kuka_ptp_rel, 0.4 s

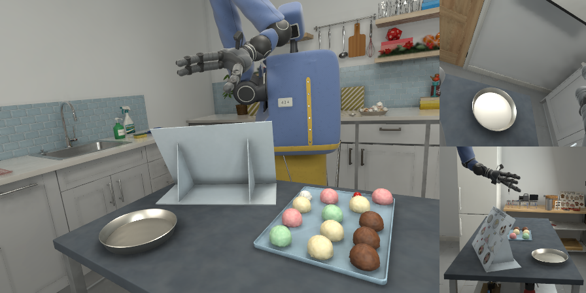R joints 158 9 -141 139 -80 -17 -63, 696 -261 416, 79 -52 -33, -38 -83 40, 152, tips 0 -92 177, 15 90 178, -15 90 178. Torso joints 627. Camera 1425 -34 371, -94 -26 -20, -25 96 -9

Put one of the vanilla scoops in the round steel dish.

PTP_REL {A1 1.25, A2 -3.69, A3 -1.40, A4 0.02, A5 1.76, A6 2.88, A7 5.12}
GRIP(137.5)
SET_thumb({thumb_x 0.0, thumb_y 12.2, thumb_z 0.0})
SET_index({index_x 0.0, index_y -12.2, index_z 0.0})
SET_middle({middle_x 0.0, middle_y -12.2, middle_z 0.0})
